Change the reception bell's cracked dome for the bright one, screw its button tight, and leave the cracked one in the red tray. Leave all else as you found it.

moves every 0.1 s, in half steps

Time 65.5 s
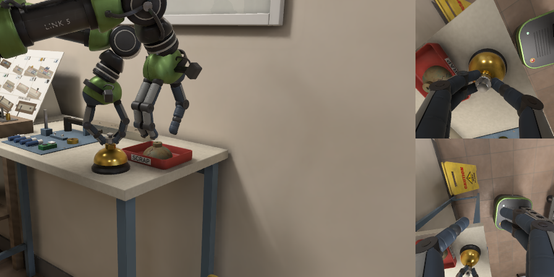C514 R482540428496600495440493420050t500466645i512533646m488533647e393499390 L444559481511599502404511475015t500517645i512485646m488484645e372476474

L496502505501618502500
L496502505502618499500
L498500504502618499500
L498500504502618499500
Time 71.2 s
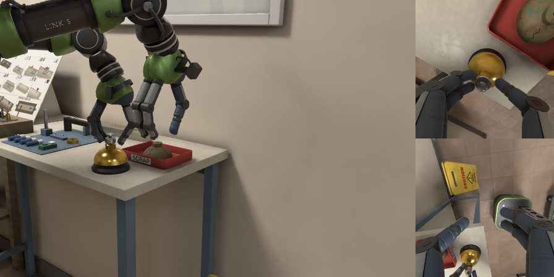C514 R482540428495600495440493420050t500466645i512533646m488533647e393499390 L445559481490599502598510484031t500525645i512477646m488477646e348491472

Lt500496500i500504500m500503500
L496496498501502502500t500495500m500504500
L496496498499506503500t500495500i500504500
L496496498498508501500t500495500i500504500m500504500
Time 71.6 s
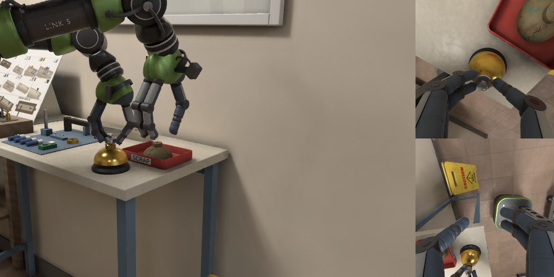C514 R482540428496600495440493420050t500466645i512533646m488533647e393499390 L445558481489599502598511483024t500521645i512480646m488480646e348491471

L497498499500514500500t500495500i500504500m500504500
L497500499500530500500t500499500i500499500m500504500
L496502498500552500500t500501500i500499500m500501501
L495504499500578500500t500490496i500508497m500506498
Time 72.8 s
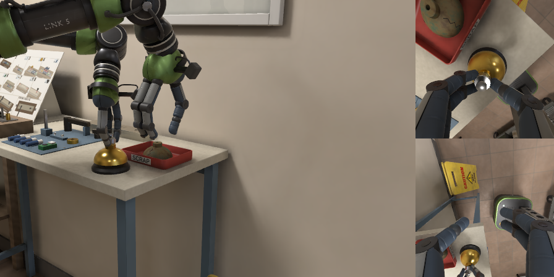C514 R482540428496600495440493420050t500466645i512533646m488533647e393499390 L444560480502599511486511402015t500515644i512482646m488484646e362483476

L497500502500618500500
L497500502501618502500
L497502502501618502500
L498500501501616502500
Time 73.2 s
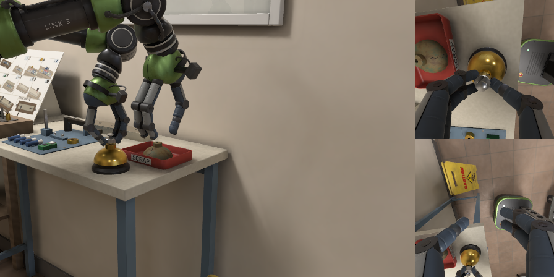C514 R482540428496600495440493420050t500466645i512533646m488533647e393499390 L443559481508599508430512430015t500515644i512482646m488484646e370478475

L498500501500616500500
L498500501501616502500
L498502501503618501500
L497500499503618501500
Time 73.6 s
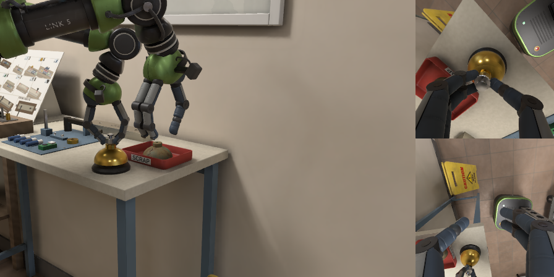C514 R482540429496600495440493420050t500466645i512533646m488533647e393499390 L443560481511599499401511502015t500515644i512482646m488484646e372476473

L497500499502618499500
L497502499503618501500
L497504499503618501500
L497502502503616501500
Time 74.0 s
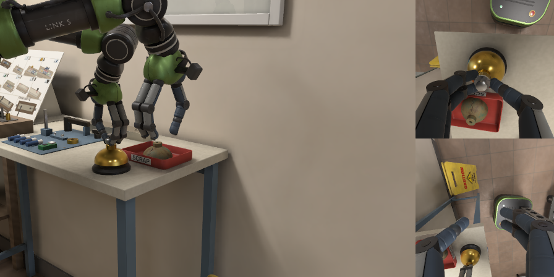C514 R482540428495600495440493420050t500466645i512533646m488533647e393499390 L444559481508599492427512568015t500515644i512482646m488484646e369479470

L497502502502616499500
L496504500502618499500t500479490i500522491m500518492
L496504500502618499500
L496504500502618499500
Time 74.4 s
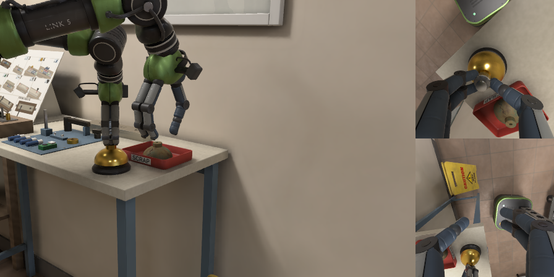C514 R482540428495600495440493420050t500466645i512533646m488533647e393499390 L445559481501599487490513599015t500515644i512482646m488484646e361484468

L494506501503618498500
L495504503503616498500
L495504503502616499500
L497504502501614497500
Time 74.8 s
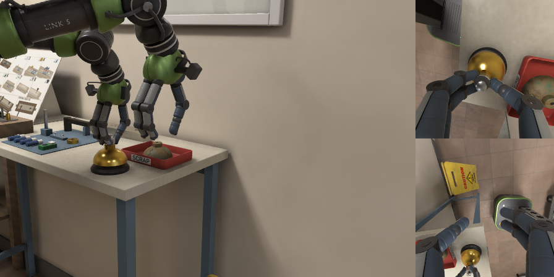C514 R482540428495600495440493420050t500466645i512533646m488533647e393499390 L445560480492599490558512581015t500515644i512482646m488484645e353489468

L498506504501600497500
L496506505501578497500
L497504506501550497500
L496504505501526497500
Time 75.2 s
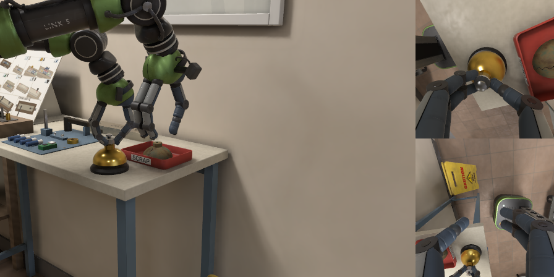C514 R482540428496600495440493420050t500466645i512533646m488533647e393499390 L445560480489599495589512544015t500515644i512482646m488484645e349491470

hold
hold
L498504504
Lt500480491m500517493
L498504504500498500500t500490496i500511496m500508497
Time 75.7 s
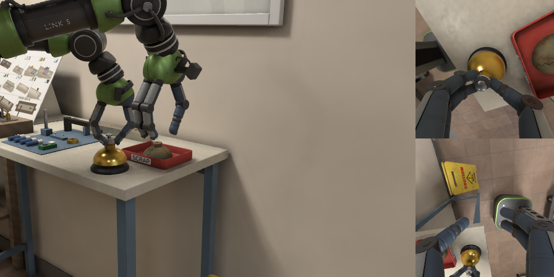C514 R482540428496600495440493420050t500466645i512533646m488533647e393499390 L445560481489599496592511537015t500515644i512482646m488484645e349491470

L498502504500496500500t500501500i500500501m500500501
L497500502498480501500t500502500i500499500m500499500
L495500503500454500500t500502500i500498500m500498500
L495498503500420500500t500503500i500497499m500497499
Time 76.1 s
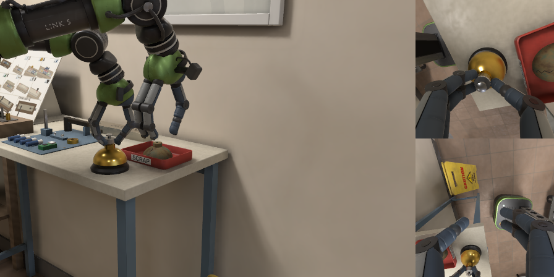C514 R482540428495600495440493420050t500466645i512533646m488533647e393499390 L444560481489599493584513553021t500519644i512479647m488481646e350490470

L494496501502388499500t500503500i500496500
L493494500502368499500i500498500m500498500
L494494501503360498500i500499500
L494494501503358501500
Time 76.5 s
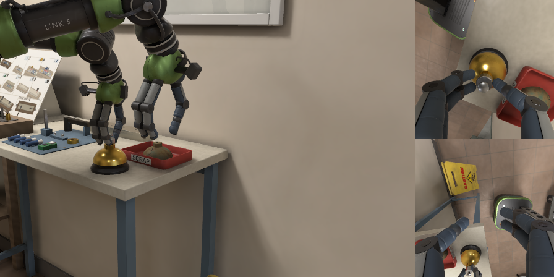C514 R482540428496600495440493420050t500466645i512533646m488533647e393499390 L444559481498599488520512597026t500521644i512477646m488479646e355488468

L493494500503358501500
L493494500503356501500
L493496500503356501500
L495496499501356502500t500499499
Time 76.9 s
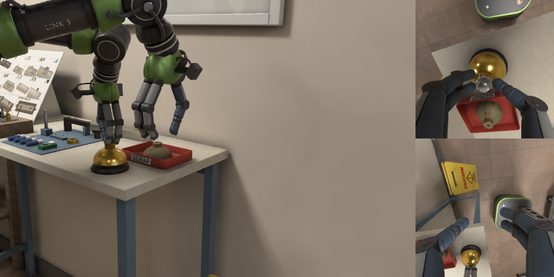C514 R482540428496600495440493420050t500466645i512533646m488533647e393499390 L443559481508599491437511577027t500522644i512477646m488479646e365482468

L494496497500358500500
L495496496500358500500t500499500
L496498498500358500500
L496498498498358501500
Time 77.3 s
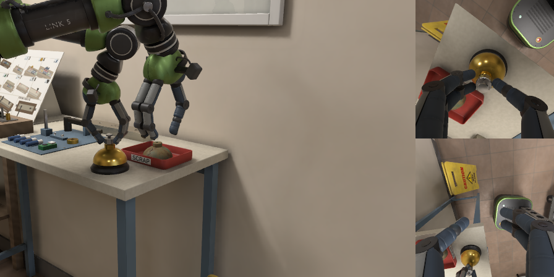C514 R482540428496600495440493420050t500466645i512533646m488533647e393499390 L443559480512599501401512500026t500521644i512477646m488479646e371477472

L496498498498358501500t500501500
L496498498498358501500m500499500
L498498497498356501500t500503501m500498500
L499498498498356501500t500503501i500499500
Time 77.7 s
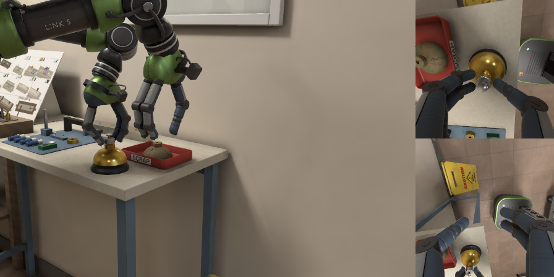C514 R482540428495600495440493420050t500466645i512533646m488533647e393499390 L443559480508599509429512430027t500522644i512477646m488478646e368479475

L499498498498356501500m500498501
L499498498499358498500t500502501
L499498498499358498500
L500498500499358498500
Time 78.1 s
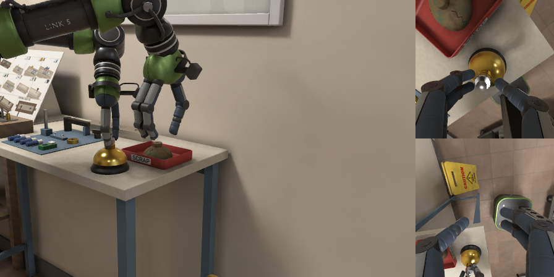C514 R482540428495600495440493420050t500466645i512533646m488533647e393499390 L444559480497599511521512403032t500525646i512476646m488476647e359485475

L501498502499356498500
L501500502500360500500
L498500501499366498500
L500498500501386497500
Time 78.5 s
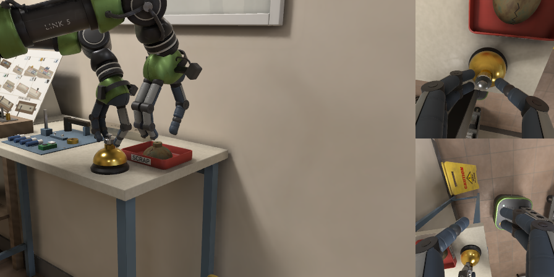C514 R482540428495600495440493420050t500466645i512533646m488533647e393499390 L444559480489599505587512452032t500525646i512476646m488476647e351490473

L500498500501412497500
L500498500501444497500
hold
L497498499500490500500
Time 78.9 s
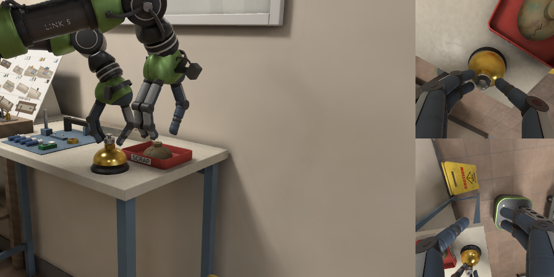C514 R482540428495600495440493420050t500466645i512533646m488533647e393499390 L444559480489599502598511483032t500525646i512476646m488476647e348491471

hold
L497498499
Lt500499500m500501500
L496498500500502500500t500495500i500504500m500505500
L495498503499504498500t500495500m500505500
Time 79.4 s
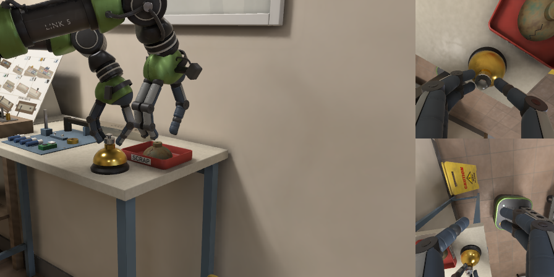C514 R482540428496600495440493420050t500466645i512533646m488533647e393499390 L444559480489599502598511483027t500522646i512478646m488478647e348491471

L495498503499506498500t500495500i500504500m500505500
L497500502500510500500t500495500i500504500m500505500
L497498499502524499500t500495500i500504500m500505500
L497498499500542500500t500500499i500504500m500505500
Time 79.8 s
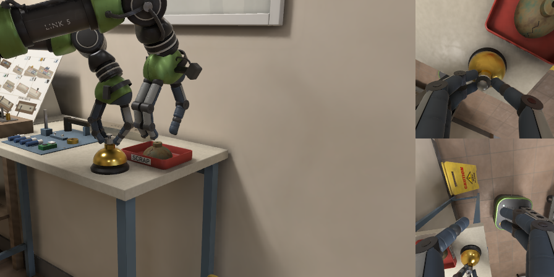C514 R482540428496600495440493420050t500466645i512533646m488533647e393499390 L444559481490599503596511473020t500518646i512481647m488483647e348491472

L495500499500568500500t500498499i500501500m500502499
L495502499500592500500t500487495i500508497m500509496
L495504499500608500500t500477490i500515494m500515493
L495504499500614500500t500475488i500517493m500517493
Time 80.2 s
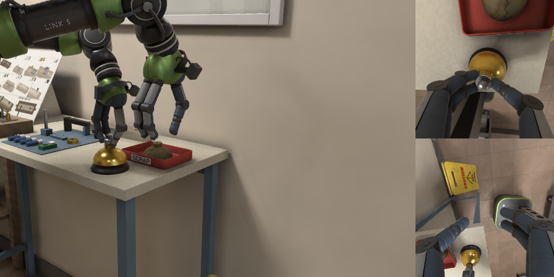C514 R482540428496600495440493420050t500466645i512533646m488533647e393499390 L444559480493599509567511426016t500517645i512483646m488485646e351490473

L495504499498616501500t500474487i500519492m500519492
L493504500498616501500
L493504500498616501500t500476488
L494502501498616501500
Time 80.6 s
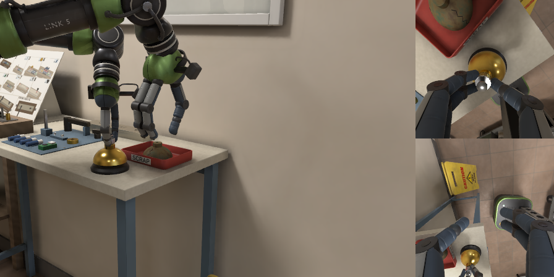C514 R482540428496600495440493420050t500466645i512533646m488533647e393499390 L443559480500599511501511401016t500516644i512483646m488484646e359485476

L494502501498618501500
L494504501498618501500
L494502501500616500500
L494502501501616502500
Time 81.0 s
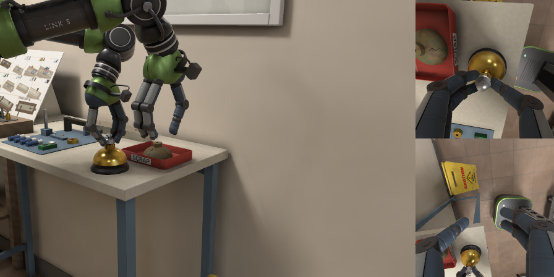C514 R482540428496600495440493420050t500466645i512533646m488533647e393499390 L443559480508599508435511425016t500516644i512483646m488484646e367480476

L495502503501616502500
L495502503501616502500
R497498499 L495502503501616502500
L497500502503618501500
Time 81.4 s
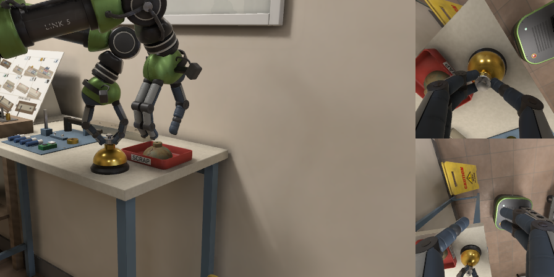C514 R482540428496600495440493420050t500466645i512533646m488533647e393499390 L443559481511599501402511486016t500516644i512483646m488484646e372476474

L497502502503618501500
L497502502503618501500
L497502502503618501500
L498502501502618499500
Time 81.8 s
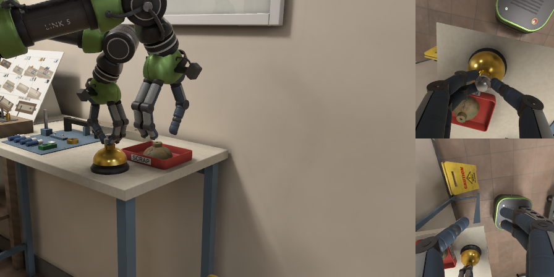C514 R482540428495600495440493420050t500466645i512533646m488533647e393499390 L443559481509599493417511555016t500516644i512483646m488484646e370478471

L498502501502616499500
L498502501502616499500
L498502501503618501500
L499504498502618499500
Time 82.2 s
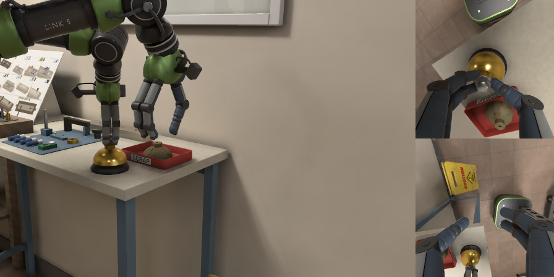C514 R482540428495600495440493420050t500466645i512533646m488533647e393499390 L444559482502599489474512596016t500516644i512483646m488484646e363483468

L499504498502618499500
L499504498502618499500
L498504497502618499500
L498504497501616497500
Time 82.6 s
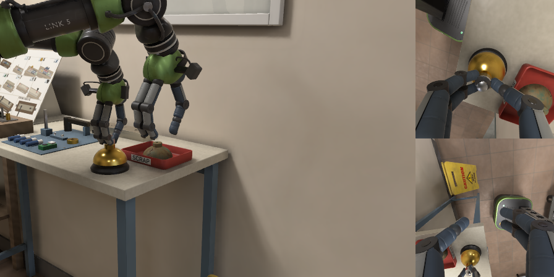C514 R482540428495600495440493420050t500466645i512533646m488533647e393499390 L444559481494599490545512589016t500516644i512483646m488484646e355488468

L496504498501614497500
L496504498501608497500
L496506498501588497500
L497506499501562497500t500476490
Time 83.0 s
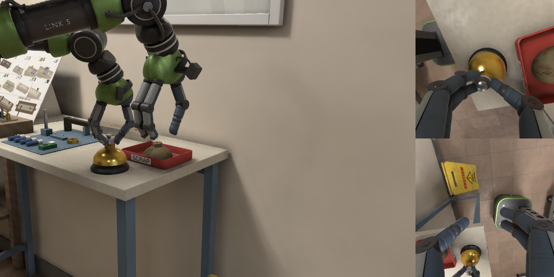C514 R482540428495600495440493420050t500466645i512533646m488533647e393499390 L444560481490599495585511551016t500516644i512483646m488484646e349491469

L496504500501534497500
hold
hold
hold
Lt500479490i500518492m500518492
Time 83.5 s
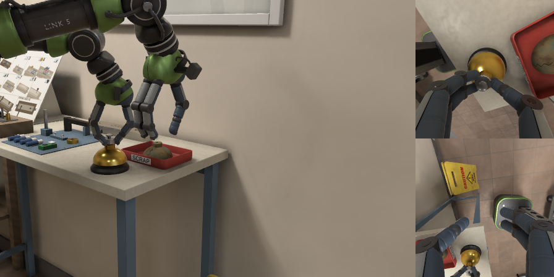C514 R482540428496600495440493420050t500466645i512533646m488533647e393499390 L444559481490599496592510537016t500516645i512483646m488484646e348491470

L496502500500492500500t500490496i500508497m500508497
L495502503500470500500t500501500i500499500m500500501
L495500503500442500500t500502500i500498500m500499500
L492500502500406500500t500502500i500497500m500497500
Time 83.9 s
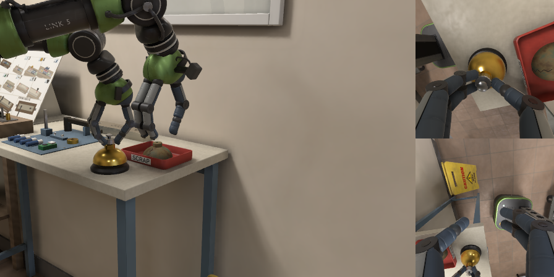C514 R482540428496600495440493420050t500466645i512533646m488533647e393499390 L444560481490599495585511551020t500519645i512482646m488482647e349491469

L492498502500378500500t500503500i500496500m500497499
L493498504502362499500t500504500m500494500
L495496503502358499500t500504500i500497500m500495500
L496494500502358499500
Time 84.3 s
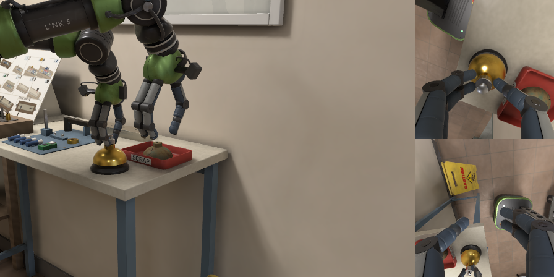C514 R482540428496600495440493420050t500466645i512533646m488533647e393499390 L443560481497599489523511597029t500523645i512478646m488477646e355488468

L496494500502358499500
L496496500501358502500i500499501
L494498501501356502500
L493496500501356502500
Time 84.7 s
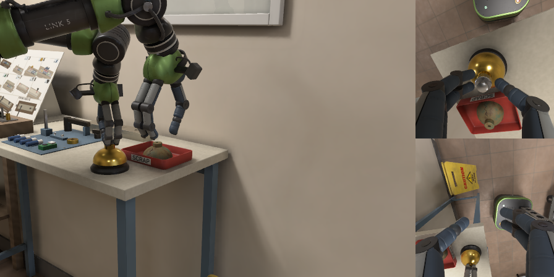C514 R482540428496600495440493420050t500466645i512533646m488533647e393499390 L443559481507599491439511579032t500525645i512476647m488476646e366481469

L494498497501358502500
L494498497498358501500
L496498498498358501500
L496496498500358500500
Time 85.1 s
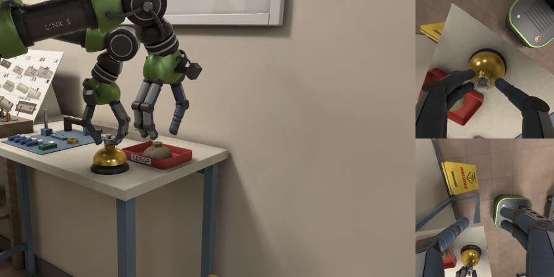C514 R482540428496600495440493420050t500466645i512533646m488533647e393499390 L443559481511599500401511502032t500525645i512476647m488476646e371477472

L496496498501358502500
L498498497498356501500
L498498497498356501500
L499498498497356499500
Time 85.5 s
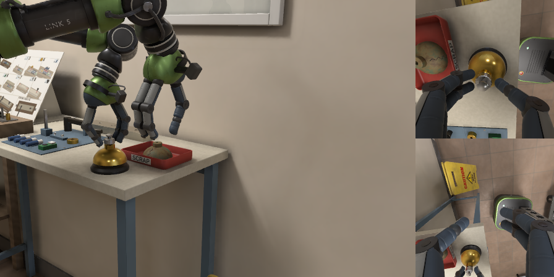C514 R482540428495600495440493420050t500466645i512533646m488533647e393499390 L443559480507599509436511424032t500525645i512476647m488476646e368479476

L499498498499358498500
L499498498499358498500
L499498498500358500500
L500500500499356498500
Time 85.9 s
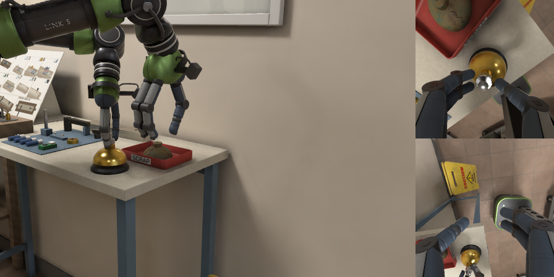C514 R482540428495600495440493420050t500466645i512533646m488533647e393499390 L444559480498599511518511402032t500525645i512476647m488476646e358486475

L501500502499358498500
L499500503499362498500
L499498503499372498500
L500498500499396498500
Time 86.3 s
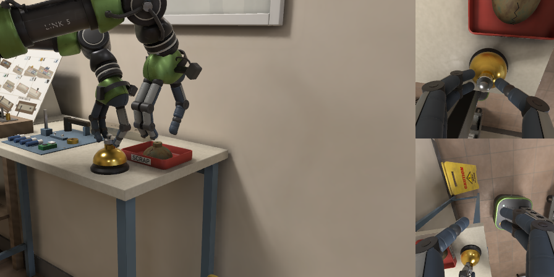C514 R482540428495600495440493420050t500466645i512533646m488533647e393499390 L444559481490599505586512450032t500525645i512476647m488476646e349490473

L499498498501424497500
L497498499501456497500
hold
hold
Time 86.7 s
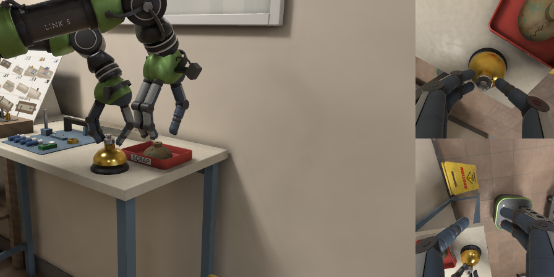C514 R482540428495600495440493420050t500466645i512533646m488533647e393499390 L444559481490599502598510483032t500525645i512476647m488476646e347492471

hold
hold
Lt500496500i500506500m500505500
L499498498501502502500
L499498498501506502500t500496500i500506500
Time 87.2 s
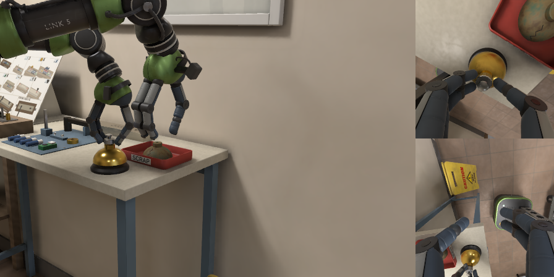C514 R482540428496600495440493420050t500466645i512533646m488533647e393499390 L444559481489599502598511482024t500522645i512481647m488480646e347492471

L500498500500508500500t500496500i500506500m500505500
L498498501500520500500t500496500i500501499m500505500
L497498499500540500500t500496500i500501499m500505500
L496498498500566500500t500496499i500506498m500503499
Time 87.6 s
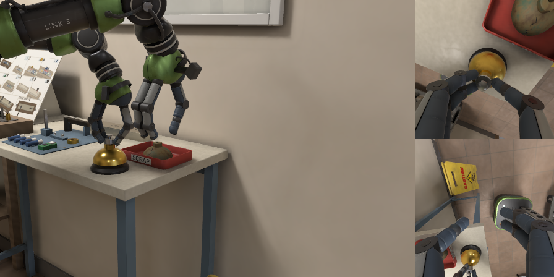C514 R482540428496600495440493420050t500466645i512533646m488533647e393499390 L444559480490599504593511466020t500519646i512481647m488483647e348491472

L496502498500590500500t500487495i500514496m500510496
L496504498500606500500t500479489i500521492m500516493
L496504498498614501500t500476488i500522491m500518492
L495504499498616501500
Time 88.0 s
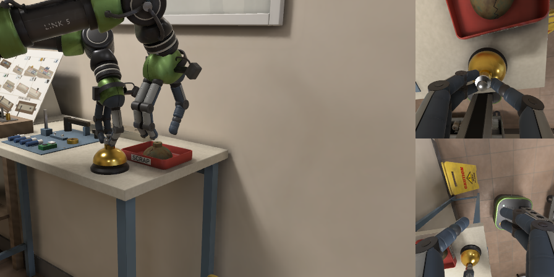C514 R482540428496600495440493420050t500466645i512533646m488533647e393499390 L444559480494599510554512417015t500516644i512483647m488485646e353489474

L496502500497616499500
L496502500497616499500t500479490
L494502501498618501500
L494504501500618500500
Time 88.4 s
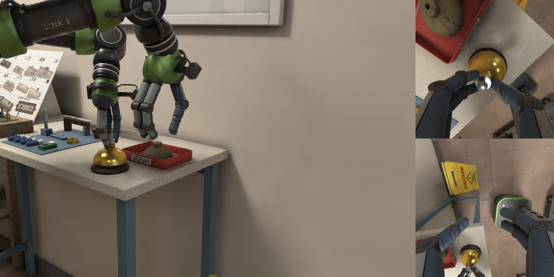C514 R482540428496600495440493420050t500466645i512533646m488533647e393499390 L443560480502599511485511402015t500516644i512483646m488485646e360484476

L496502500501616502500
L496502500499616503500
L494502501499616503500
L494502501501618502500
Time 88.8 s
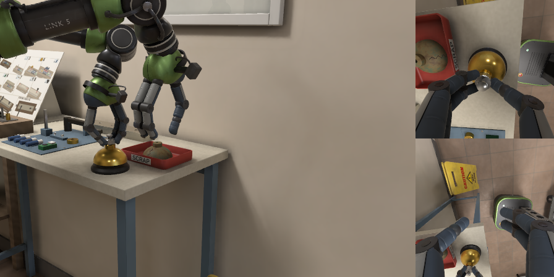C514 R482540428496600495440493420050t500466645i512533646m488533647e393499390 L443560480508599508430511429015t500516644i512483646m488485646e368479476

L494502501501614502500
L496500500501592502500
L496502500501566502500
L495502499501548502500
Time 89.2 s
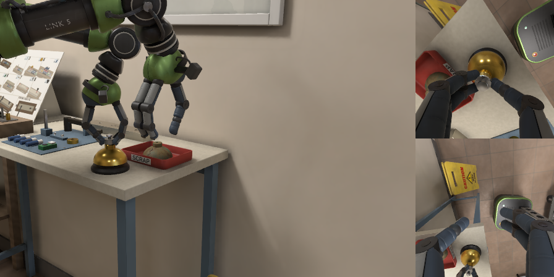C514 R482540428496600495440493420050t500466645i512533646m488533647e393499390 L443560481511599501402511484015t500516644i512483646m488485646e372476474

L495502499501542502500
L495502499501540502500
L495502499502540499500
L495502499502544499500
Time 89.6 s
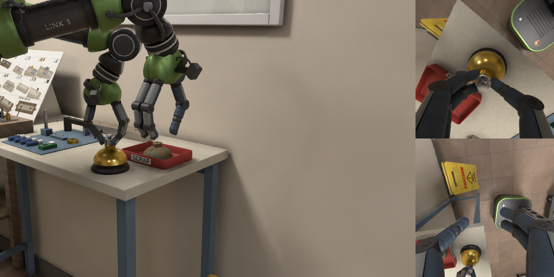C514 R482540428495600495440493420050t500466645i512533646m488533647e393499390 L443560481511599498401511508015t500516644i512483646m488485646e372476473

L496502500502566499500
L496502500500590500500
L496504500501590502500
L496504500503570501500
